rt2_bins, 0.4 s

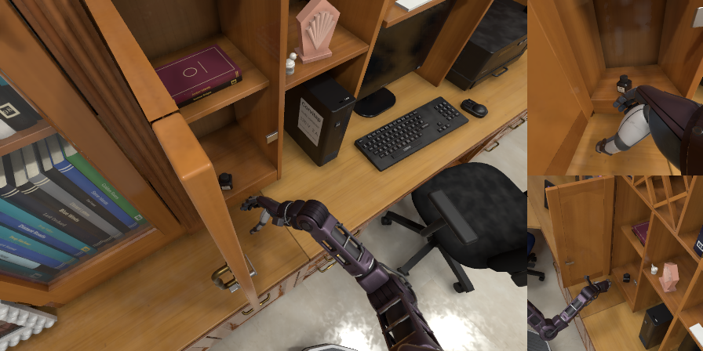R 423 -484 132, 61 40 -68, 54 -84 -1, 62, tips 12 2 105, 17 77 105, 3 77 105, -10 77 102, -23 79 90. Camera 295 -199 873, 13 -50 -86, -98 -21 -3

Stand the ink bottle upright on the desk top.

0 161 63 134 123 133 90 59 128 128 128 128 128 128 128 128 128 128 128 128 128 128 128
